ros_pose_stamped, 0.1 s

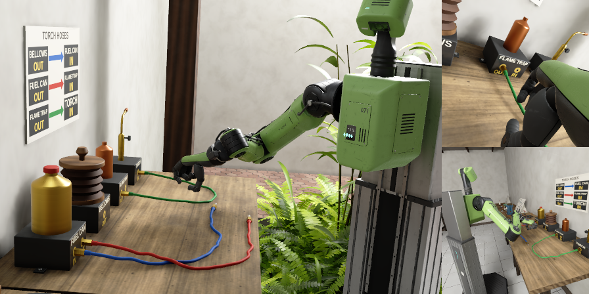R 370 -429 89, 18 -21 -96, 25 -93 25, 17, tips 17 25 106, 17 69 108, 7 44 74, -10 40 66. Base. Camera 1266 889 558, -60 -77 -21, -79 60 6
pose: {position: {x: 0.3699, y: -0.4288, z: 0.0895}, orientation: {x: 0.981, y: 0.138, z: 0.076, w: 0.117}}
gripper: {position: 0.0170}
thumb: {thumb_x: 0.0174, thumb_y: 0.0245, thumb_z: 0.1060}
index: {index_x: 0.0171, index_y: 0.0692, index_z: 0.1076}
middle: {middle_x: 0.0067, middle_y: 0.0438, middle_z: 0.0740}
ring: {ring_x: -0.0099, ring_y: 0.0404, ring_z: 0.0658}
base: {forward: 0.0000, left: 0.0000, turn_left: 0.000}

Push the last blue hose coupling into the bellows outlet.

pose: {position: {x: 0.3655, y: -0.4288, z: 0.0883}, orientation: {x: 0.979, y: 0.148, z: 0.064, w: 0.121}}
gripper: {position: 0.0166}
index: {index_x: 0.0173, index_y: 0.0694, index_z: 0.1077}
middle: {middle_x: 0.0067, middle_y: 0.0431, middle_z: 0.0735}
ring: {ring_x: -0.0099, ring_y: 0.0404, ring_z: 0.0659}
